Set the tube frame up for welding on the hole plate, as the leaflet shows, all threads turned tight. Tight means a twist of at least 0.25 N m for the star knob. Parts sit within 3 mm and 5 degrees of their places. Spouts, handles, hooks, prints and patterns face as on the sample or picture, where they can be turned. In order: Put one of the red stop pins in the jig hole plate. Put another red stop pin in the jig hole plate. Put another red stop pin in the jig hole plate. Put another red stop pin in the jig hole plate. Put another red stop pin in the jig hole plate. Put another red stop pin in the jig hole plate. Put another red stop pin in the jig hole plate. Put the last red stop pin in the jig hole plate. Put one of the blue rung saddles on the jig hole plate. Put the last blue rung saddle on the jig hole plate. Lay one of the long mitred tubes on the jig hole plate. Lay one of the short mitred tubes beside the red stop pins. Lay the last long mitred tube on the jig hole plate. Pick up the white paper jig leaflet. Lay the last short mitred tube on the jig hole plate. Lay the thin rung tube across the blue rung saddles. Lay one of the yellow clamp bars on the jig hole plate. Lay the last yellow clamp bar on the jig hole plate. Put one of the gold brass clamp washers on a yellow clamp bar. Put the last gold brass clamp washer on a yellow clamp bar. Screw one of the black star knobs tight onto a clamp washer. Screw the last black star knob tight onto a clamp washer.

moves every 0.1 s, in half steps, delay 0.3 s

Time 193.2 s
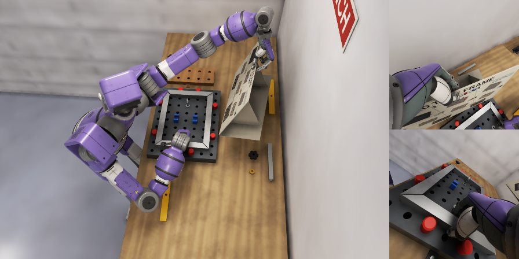C556 R473869478500600500507500600024t516527624i524566625m506566625r490543556e438848395 L556776519445579475417450524000t516461624i526449625m506449625r490457555e500763543

hold
hold
R500504498t501517495i498491497m500492497 L497500492
R500502498t500503500i500498500m500499500 L495500484
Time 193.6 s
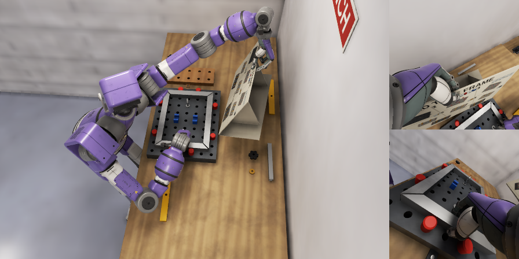C556 R473869477500600500507500600024t516527624i524566625m506566625r490543556e438848395 L556776520445579475417450524000t516461624i526449625m506449625r490457555e500763543

R500494498t500499500i500501500m500501500 L490502471500498500500
R500484498t500499500i500501500m500501500 L485502455
R498466500t500498500i500501500m500501500 L477504437500496502500t506467482i494514493
R498450496500498500500t500498500i500502500m500502500 L474504422500496502500e497508508
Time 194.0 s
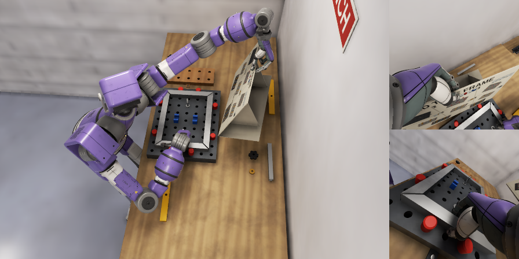C556 R473868477500600500507500600028t516525624i524568626m506568625r490543556e438848395 L555776515445580475417450523000t516461624i526449625m506449625r490457555e499764545

R497444480t500494500i500506500m500506500r500499503 L469506406500496500500e498504504
R497444458r500499505 L466506394500496500500e504502494
R491450430r500499505 L464508388500494500500e505498488
R487454407m500501500r500499505 L464508386
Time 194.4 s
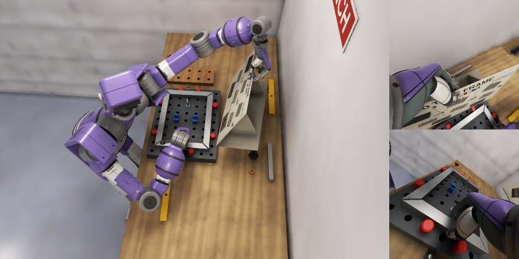C556 R472859475500600500506500600036t516521624i524572626m507572626r490542557e442845394 L549778499446580474416450521000t516461624i525449625m506449625r490457555e499766547

R484464389t499500500r500499505 L462508388500494502500
R481468381r500499504 L462506388
R477474375 L464508390498494500500
R473476372 L464510388498494500500e515486451
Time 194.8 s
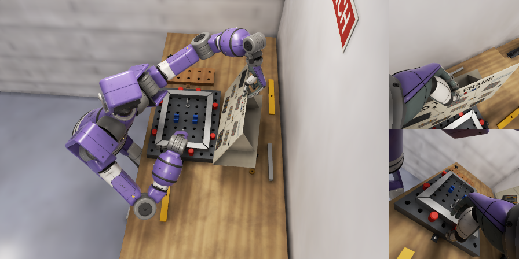C556 R470850458500600500507500600041t515519624i524575626m507575626r490541563e437840381 L542780478446580472416450518000t516461624i525449625m506449625r490457555e501766542

R471478378500502500500 L464508390e512482445
R472478386500508500500 L464506390500496500500e510478437
R472480396498528502500 L464508388500494500500
R473484408498548502500 L464508388500494500500
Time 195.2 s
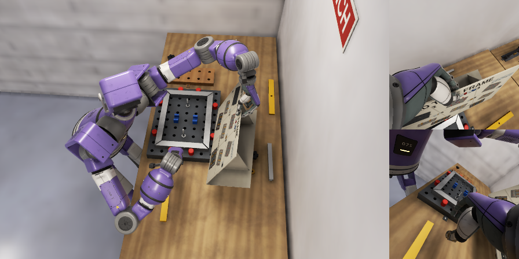C556 R465845433501600501507499600040t515519624i524575626m507575626r490541565e421835365 L535782455447580470415450516000t516461624i525449625m506449625r490457555e504763533

R474484416500560502500 L464508390500494500500
R472484416500564500500 L464510390
R472484416500564500500 L467512400498496500500e497488424
R472484420498560500500 L470518412498496502500e493490432
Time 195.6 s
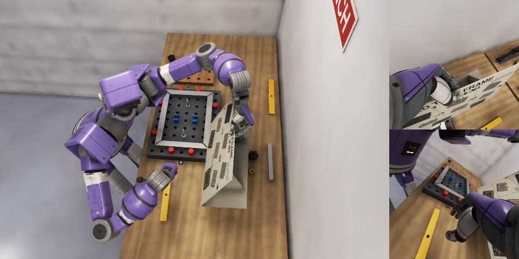C556 R459841411500600501541499591040t515519624i524575626m507575626r490541566e399828355 L527784429449580468414450512000t516461624i525449625m506449625r490457555e506760517

R475486434498550502500 L477522431500496500500
R480490449500538502500 L484528449500496500500
R483494459500532500500 L487530459
R483494461500530500500 L487528461
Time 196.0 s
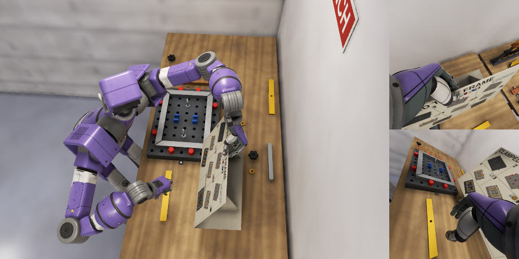C556 R454838397500600500571500571040t515519624i524575626m507575626r490541566e375814351 L521787413449580467414449510000t516461624i525449625m506449625r490457555e505758502

R483492463500528500500e441304520 L487526463500498500500
R485490461500530500500e456308533 L487530463
R485490457498532498500e467364542 L489532465
R483492459500532498500 L489532465500498500500
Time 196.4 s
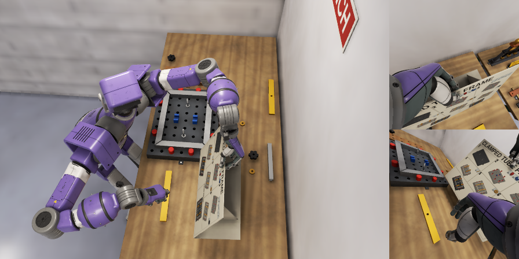C556 R450836388499600500585501552040t515519624i524575626m507575626r490541566e361788352 L518794404450580467414450509000t516461624i525449625m506449625r490457555e505760496

R476490448500540500500 L487538465
R467486432500552500500 L487542465500498500500
R462482421500562500500 L490540473
R460482419500564500500 L495530484
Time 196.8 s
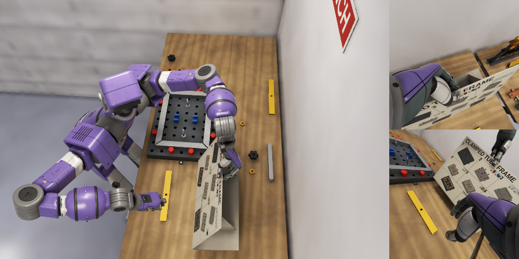C556 R446834378500600500596500527040t515519624i524575626m507575626r490541566e354766361 L516802396450580466414450508000t516461624i525449625m506449625r490457555e505763490

R458484423498562500500 L500516496
R459484427498558500500
R463486436500550502500e499458540
R470488448500542502500e492484523
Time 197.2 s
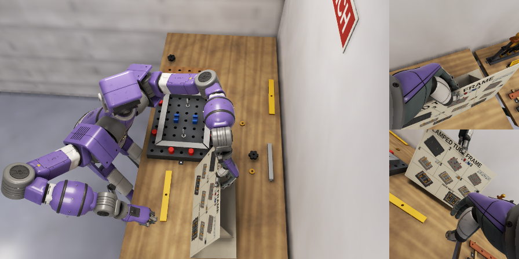C556 R438831361500600500599500483040t515519624i524575626m507575626r490541566e349750374 L515808393451580466414450508000t516461624i525449625m506449625r490457555e505766486

R479492461500530500500e489498513
R486494475498520500500e490502507
R491498487e494504502
R496500496500504500500e498502500
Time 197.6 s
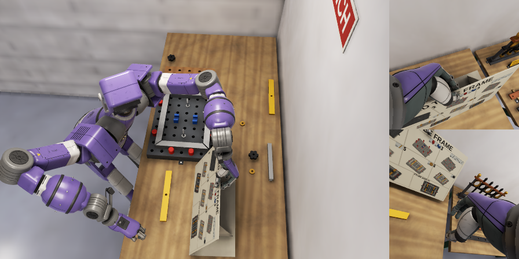C556 R432829351500600501590500457040t515519624i524575626m507575626r490541566e347745380 L515808393451580466414450507000t516461624i525449625m506449625r490457555e505766487

hold
hold
L500508500502500502500i494515493m498515491
L500516500504502502500
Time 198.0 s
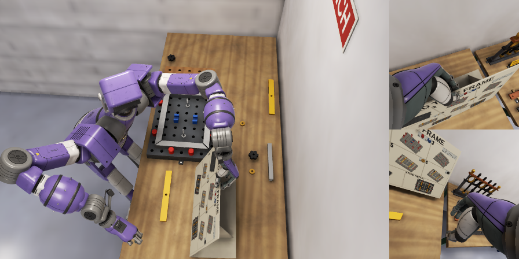C556 R431829350500600500589500454040t515519624i524575626m507575626r490541566e346746380 L515808393451580466414450508000t516461624i525449625m506449625r490457555e505766487

L500524498506504500500
L500526498508506499500t505466482i492515492
L500532500e499506490
L500534500504502500500
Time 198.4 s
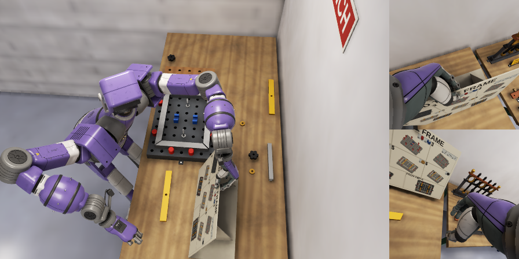C556 R431829351500600500589500454040t515519624i524575626m507575626r490541566e346746380 L515811393450581469414450508000t516461624i527451624m508448625r490457555e505768485

L500530500500502500500i498513494
L500526500
L502520500
L500514502
